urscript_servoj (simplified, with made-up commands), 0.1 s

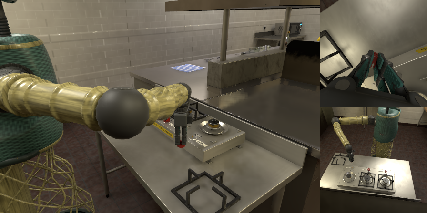R joints 98 56 71 110 -90 -77 -97, 695 -275 939, 0 0 -100, 48 88 0, 12. Torso joints 702. Base. Camera 326 -1075 1475, 30 87 -38, 94 -33 -3
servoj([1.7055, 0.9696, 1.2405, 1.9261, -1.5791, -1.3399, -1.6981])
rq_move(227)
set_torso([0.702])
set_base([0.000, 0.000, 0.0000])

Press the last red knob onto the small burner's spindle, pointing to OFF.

servoj([1.7027, 0.9118, 1.2568, 1.8658, -1.5619, -1.3468, -1.9804])
rq_move(255)
set_base([0.000, 0.000, 0.0002])
